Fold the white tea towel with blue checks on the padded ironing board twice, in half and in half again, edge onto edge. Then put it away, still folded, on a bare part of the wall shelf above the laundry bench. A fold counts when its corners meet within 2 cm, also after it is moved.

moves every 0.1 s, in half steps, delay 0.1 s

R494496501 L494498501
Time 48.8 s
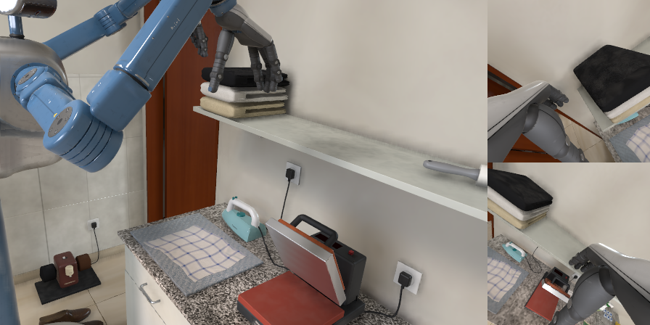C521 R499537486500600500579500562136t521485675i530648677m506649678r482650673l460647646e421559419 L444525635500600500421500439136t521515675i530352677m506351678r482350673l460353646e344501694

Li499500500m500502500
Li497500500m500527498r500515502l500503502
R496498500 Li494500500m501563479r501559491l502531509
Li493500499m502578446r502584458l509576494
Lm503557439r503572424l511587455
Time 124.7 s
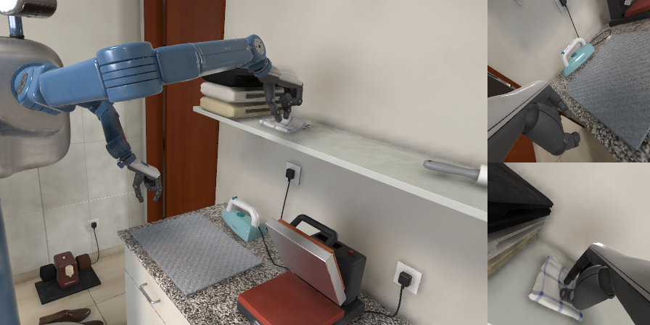C521 R538570557521597513581475553000t522552676i523581678m509561605r486557594l470555584e439530439 L403692630500600500405500468024t521465677i521402678m509438605r486443593l470444584e319601715

Rt500501500i500498500m499500500l500501500
R496496500500500500500t501504499i501495499m500500498r500501497l500501498
R496496500t500499500i500501500m500501501r500501500l501500500
R496496500t500499501r500500501l500499501
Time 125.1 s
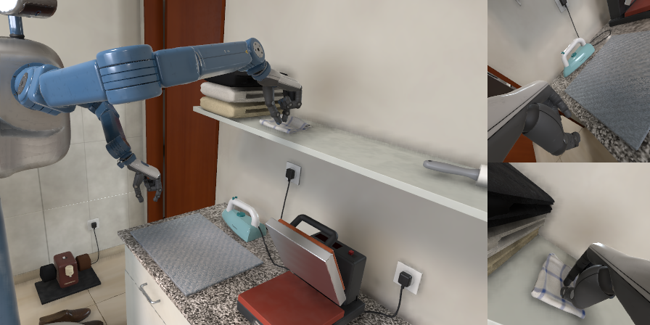C521 R538571557521597513581475553000t522555676i523577678m508561604r486557593l470556584e439530439 L403692630500600500405500468024t521465677i521402678m509438605r486443593l470444584e319601715

Rm500500502
R494498499
R490500497
R490502495
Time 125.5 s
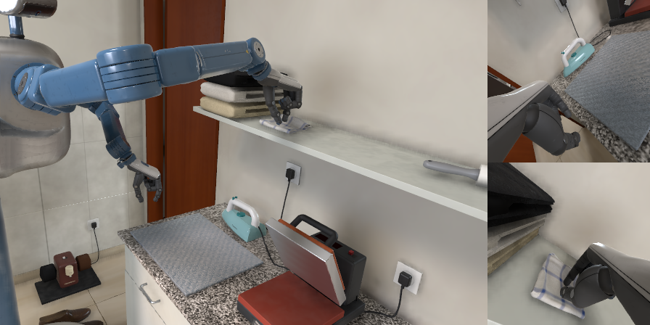C521 R538571557521597513581476553000t522554677i523579678m509562606r486557594l469555585e439530439 L403692630500600500405500468024t521465677i521402678m509438605r486443593l470444584e319601715

R490502495
R490500495
R490500497
R490502497
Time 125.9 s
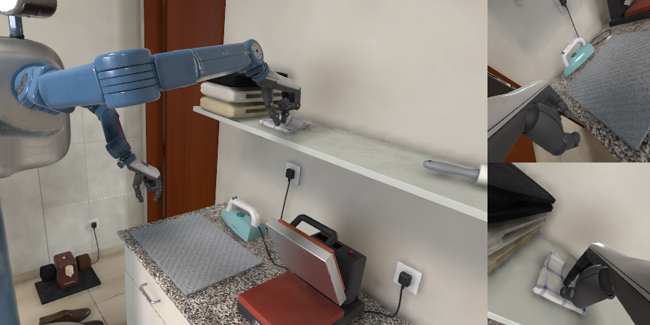C521 R537572556521597513581476553000t522554677i523579678m509562606r486557594l469555585e438532438 L403692630500600500405500468024t521465677i521402678m509438605r486443593l470444584e319601715

R490502497
R490502497
R490500497
R490502495
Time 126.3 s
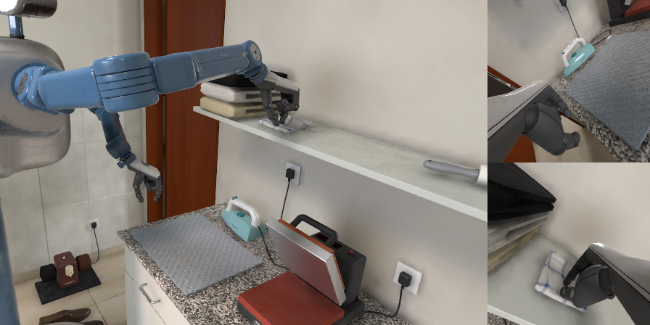C521 R536573555521597513581475553000t522554677i523579678m509562606r486557594l469555585e438534436 L403692630500600500405500468024t521465677i521402678m509438605r486443593l470444584e319601715

R490502495
R490502495
R490502495
R490504495
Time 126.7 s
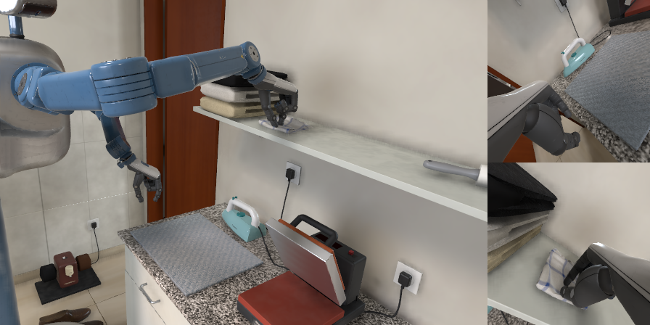C521 R535574554521597513581475553000t522555677i523579678m509562606r486557594l469555585e437536435 L403692630500600500405500468024t521465677i521402678m509438605r486443593l470444584e319601715

R496496500t500497500
R498496502t499495501
hold
hold
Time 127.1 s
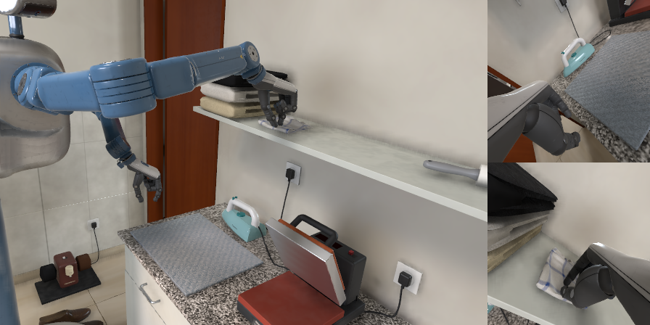C521 R534574554521597513581476553000t522554676i523579678m509562606r486557594l469555585e437536435 L403692630500600500405500468024t521465677i521402678m509438605r486443593l470444584e319601715

Rt500497501
hold
Rt500495501i500501501
R498500502496500504500t499494500i499502500
R502500504493500511500t499495501i499500500
R504500506491498515500t499491501i499503500
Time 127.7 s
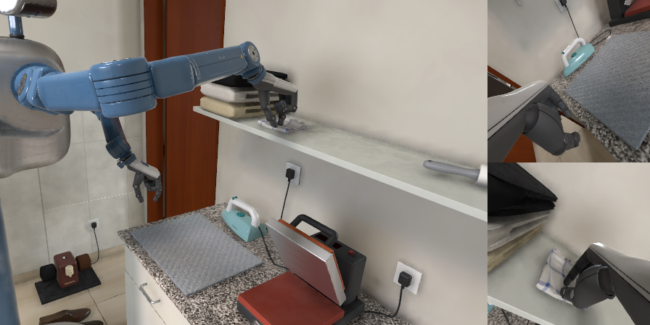C521 R534574554519597513582477553000t522554676i523580679m509562605r486557594l469555585e437535436 L403692630500600500405500468024t521465677i521402678m509438605r486443593l470444584e319601715

R504500506493498513500t500493501i500502500
R502498506495500508500t500490501i500505500
R502498504495500506500t500493501i500502500
R502500502496500504500t500492501i499504500
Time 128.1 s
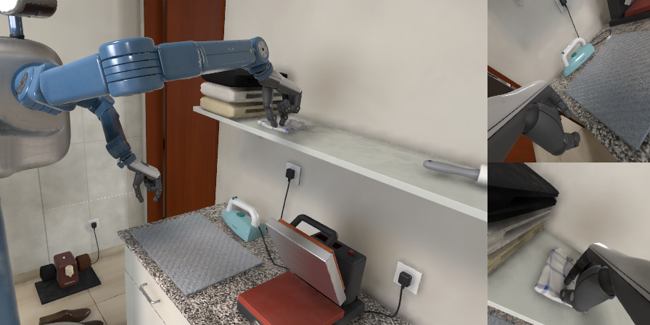C521 R536574555510599507583488555005t521547677i523583678m509562606r486557594l469555585e440525443 L403692630500600500405500468024t521465677i521402678m509438605r486443593l470444584e319601715

R502500504496500504500
R502498504t500492500i499505500
R500500504498500502500
R500500502t500493500i499505500
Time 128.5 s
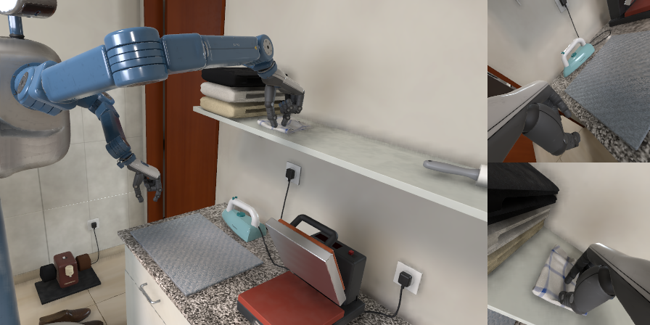C521 R537574556506600505583492555011t521542677i522587678m509562606r486557594l469555585e442521445 L403692630500600500405500468024t521465677i521402678m509438605r486443593l470444584e319601715

R502498502i499503500
R502498504500500500500t500492500i499505500
R500498504t500494500i500504500
R500498504498500500500t500492500i500506500
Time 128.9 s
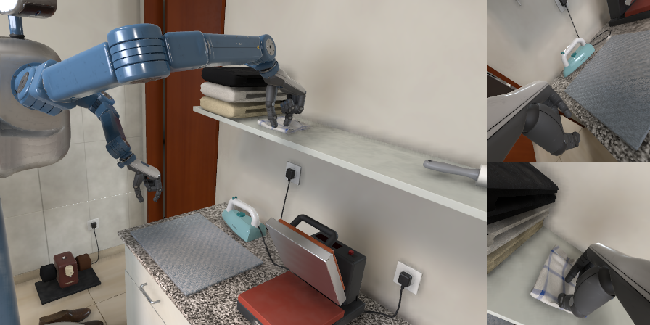C521 R538574556505600504583493555017t521537676i522590678m509562606r486557594l469555585e442520447 L403692630500600500405500468024t521465677i521402678m509438605r486443593l470444584e319601715

R502498504t500495500i500504500
R502498504t500492500i500506500
R500498504500500500500t500495501
R500498504t500493501i500506500
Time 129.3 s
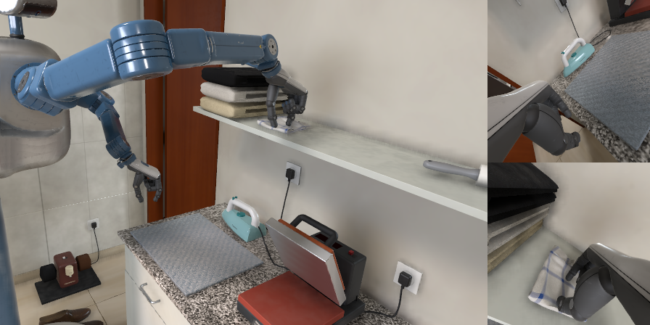C521 R539574557505600503583495555028t521530676i522597678m509562606r486557594l469555585e443518449 L403692630500600500405500468024t521465677i521402678m509438605r486443593l470444584e319601715

R500498504t500495501i499504500
R502498502500502500500t500493500i499506500
R502498502t500496500i499502500
R502498504500500500500t500494500i500505500
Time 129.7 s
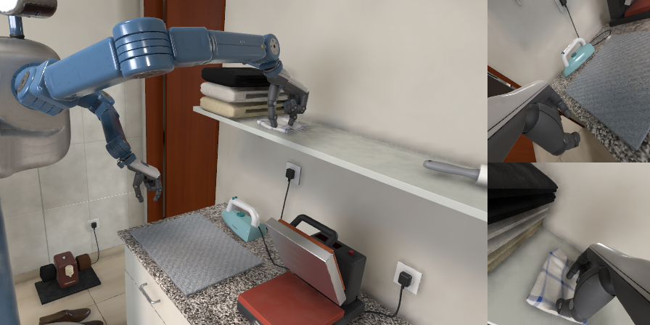C521 R540574558504600503584496555036t521525677i521603678m509562605r486557594l469555585e444517451 L403692630500600500405500468024t521465677i521402678m509438605r486443593l470444584e319601715

R500498504t500496500i500502500
R500498504t500494500i500506500
R500498504500500500500t500497500i500502500
R502498504t500495500i500505500
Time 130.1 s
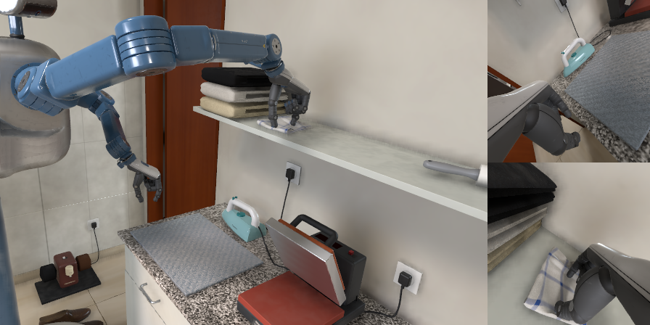C521 R541574559503600502583496555042t521520676i521606678m509562605r486557594l469555585e444516452 L403692630500600500405500468024t521465677i521402678m509438605r486443593l470444584e319601715

R502498504t500498500i500502500
R502496504t501496500i500505500
R500498504t500499500i500502500
R500498504t500496500i500506500
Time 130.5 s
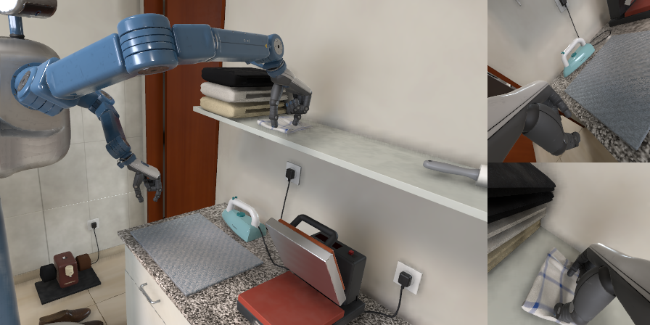C521 R543574560503600502583496555050t522515676i521611678m509562605r486557594l469555585e445515454 L403692630500600500405500468024t521465677i521402678m509438605r486443593l470444584e319601715

R500498504500500500500t500499500i500502500
R502498504t500497500i500505500
R502496504t500499500i500502500
R502496504t500496500i500505500
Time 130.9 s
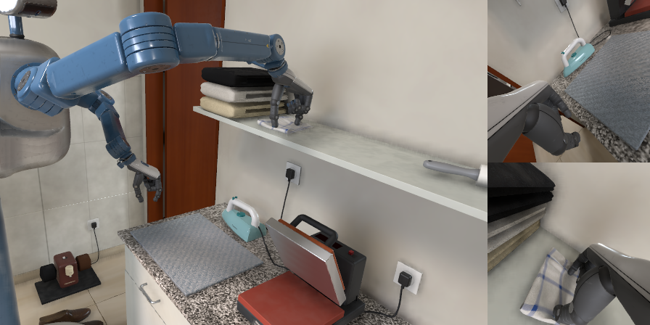C521 R544574560502600502583497555054t521513676i521614678m509562605r486557594l469555585e446515455 L403692630500600500405500468024t521465677i521402678m509438605r486443593l470444584e319601715

R502496504t500499500i500502500
R500496504t500496500i500505500
R500496504t500499500i500502500
R500498504t500496500i500505500
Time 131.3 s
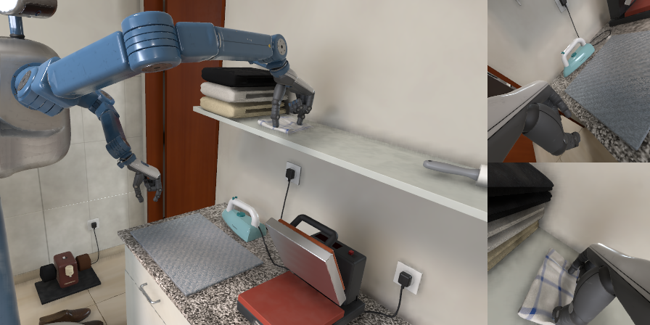C521 R545574561502600502583497555060t521509676i521619678m509562605r486557594l469555585e446514456 L403692630500600500405500468024t521465677i521402678m509438605r486443593l470444584e319601715

R500498504t500498500i500502500
R500496504t500496500i500505500
R502496504498500500500t500498500i500502500
R502498504t500496500i500505500
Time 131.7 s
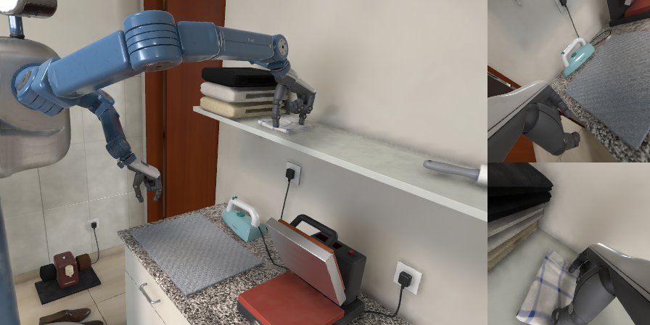C521 R546574562502600502583497555066t521506676i521623678m509562605r486557594l469555585e447514457 L403692630500600500405500468024t521465677i521402678m509438605r486443593l470444584e319601715

R501498506t500501500i500502500
R498490504t500499500i500505500
R496476500i500502500
R494460499502500498500t500498500i500503500
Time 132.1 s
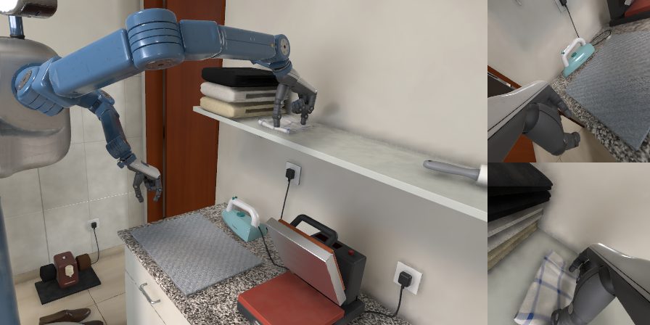C521 R547574563502600501583498555070t521504676i521627678m509562605r486557594l469555585e447513459 L403692630500600500405500468024t521465677i521402678m509438605r486443593l470444584e319601715

R492444497t500501500i500499500
R485438493504500496500i500499500
R477438490503500494500t500506500i500495500m500500499r500500499l501501499
R473444486503500494500t500502500i500499500m500501500r501500500l501500500
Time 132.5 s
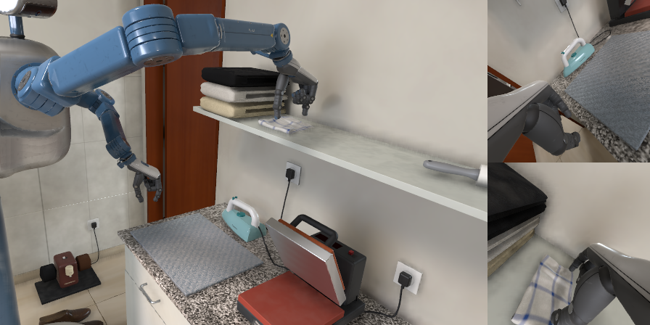C521 R547564562504600503583495555071t521503676i521628678m509562605r486557594l469555585e446511458 L403692630500600500405500468024t521465677i521402678m509438605r486443593l470444584e319601715

R471448484503500494500t500505500i500496500m500500501r501500500
R477464488504500496500t500502500i500498500m500500501r500500501
R488484495502500498500t500507500i500494500m500500498r499500498l500500498
Rt500502500i500499500m500500499r499500500l500501500
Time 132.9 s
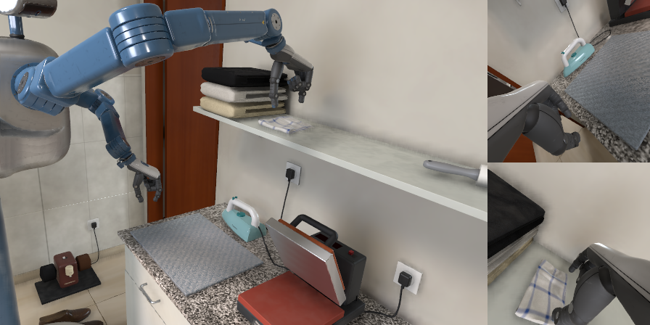C521 R542554559509599506583489555064t521508676i521624678m509562606r487557594l470555585e442511452 L403692630500600500405500468024t521465677i521402678m509438605r486443593l470444584e319601715

Rt500503500i500498500
R496496502t500499500m500500501l500500501
R485492493
R472488482
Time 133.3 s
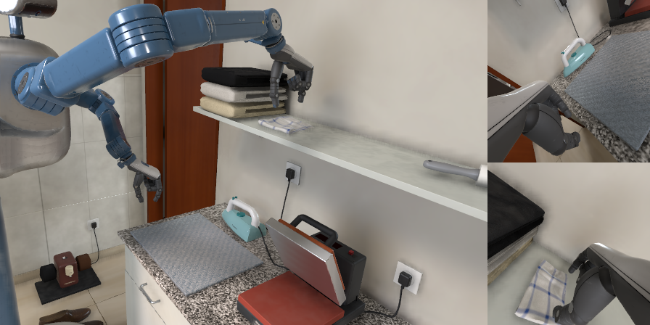C521 R542555559509599506583490555059t521511676i521622678m509562605r486557594l470556585e442511452 L403692630500600500405500468024t521465677i521402678m509438605r486443593l470444584e319601715

R455484468i500501500
R442482459l501500500e484536459
R433478449t500499500i500502500
R429478446t500500501i500501500
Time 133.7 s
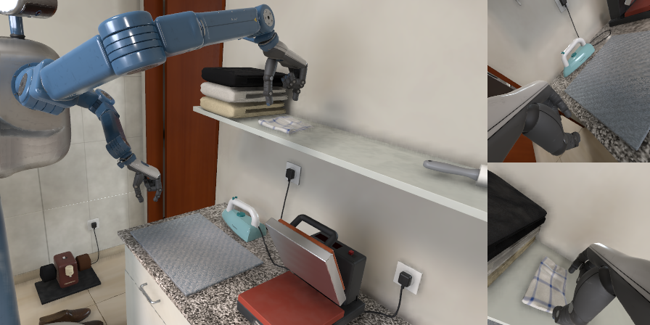C521 R533552552510599506583488554061t521510676i521622678m509562605r486557594l470556585e437520441 L403692630500600500405500468024t521465677i521402678m509438605r486443593l470444584e319601715

R425476444t500499500i500501500
R425476444
R425476444t500498500i500501500
R423476444t500499500
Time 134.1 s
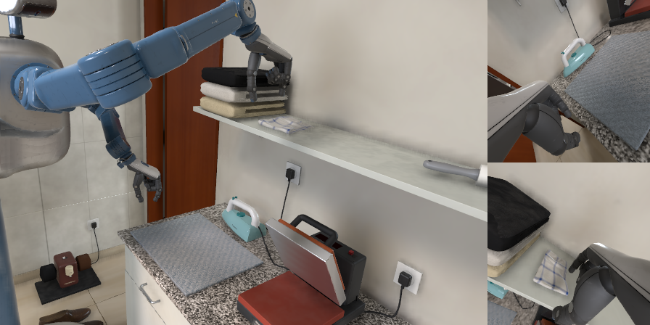C521 R519547540510599507583487554062t521510677i521623678m509562605r486557594l470556585e432536430 L403692630500600500405500468024t521465677i521402678m509438605r486443593l470444584e319601715

R429478448t500499500i500501500
R438480455496498504500i500501500
R453484466
R466488477
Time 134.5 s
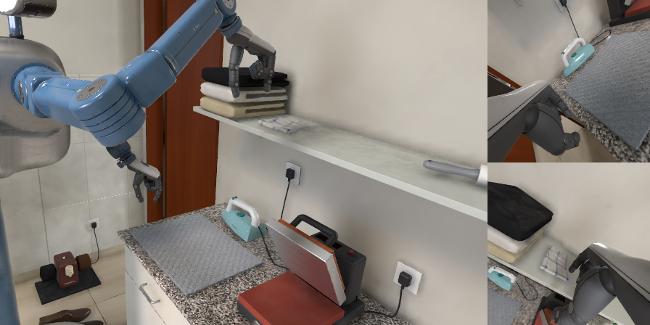C521 R506543529510599507583487554064t521508677i521624678m509562605r486557594l470556585e431551427 L403692630500600500405500468024t521465677i521402678m509438605r486443593l470444584e319601715

R477492486
hold
hold
R496498500
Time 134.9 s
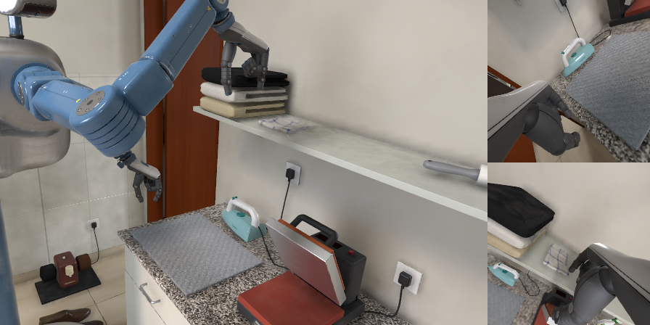C521 R503542527509599506583489554064t521508677i521625678m509562605r486557594l470556585e431553427 L403692630500600500405500468024t521465677i521402678m509438605r486443593l470444584e319601715

hold
hold
hold
hold
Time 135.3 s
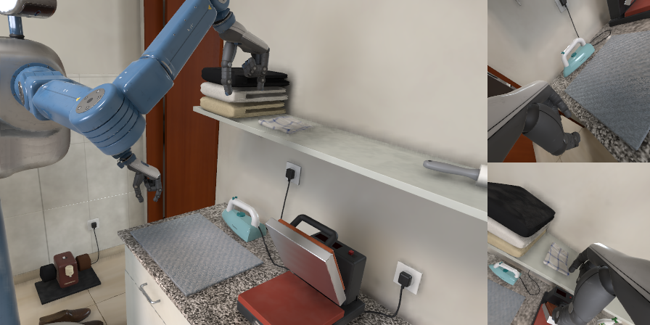C521 R503542527509599506583490555064t521508677i521625678m509562605r486557594l470556585e431552427 L403692630500600500405500468024t521465677i521402678m509438605r486443593l470444584e319601715

hold
hold
hold
hold
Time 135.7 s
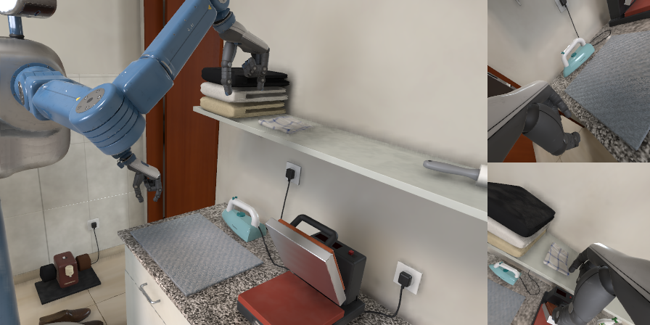C521 R503542527509599506583490555064t521508677i521625678m509562605r486557594l470556585e431552427 L403692630500600500405500468024t521465677i521402678m509438605r486443593l470444584e319601715

hold
hold
hold
hold
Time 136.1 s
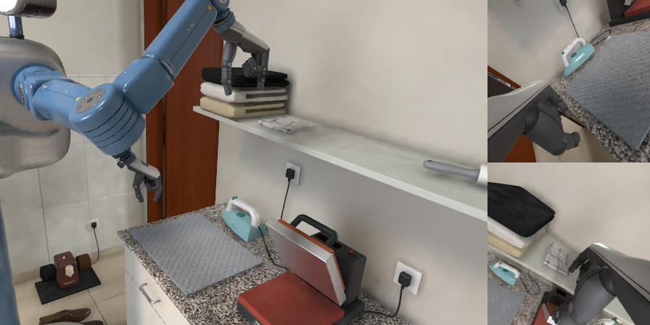C521 R503542527509599506583490555064t521508677i521625678m509562605r486557594l470556585e431552427 L403692630500600500405500468024t521465677i521402678m509438605r486443593l470444584e319601715

done
